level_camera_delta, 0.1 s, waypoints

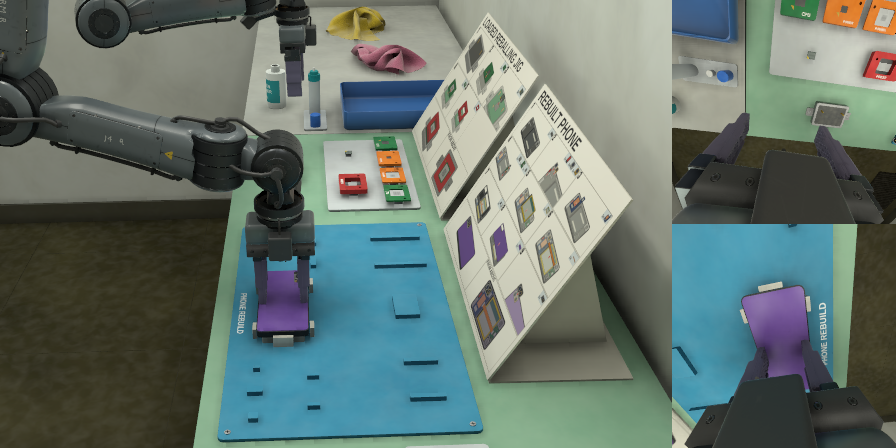R -83 671 1063, 0 100 0, -100 0 -4, 48. L -87 560 1683, 2 100 -2, -1 -2 -100, 94. Base. Camera 706, 0 47 88, 100 1 0

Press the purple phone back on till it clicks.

R497510501500499499500 L500500500499500500500 B501500500
